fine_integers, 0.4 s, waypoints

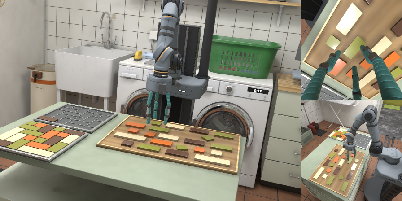R 444 64 60, -1 0 -100, 10 100 0, 71. Camera 1891 456 573, -92 -27 -27, -31 95 9
44350,6389,5969,-1561,-31318,39,7143

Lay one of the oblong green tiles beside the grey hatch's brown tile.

40352,21026,5962,-4531,-31058,94,7144
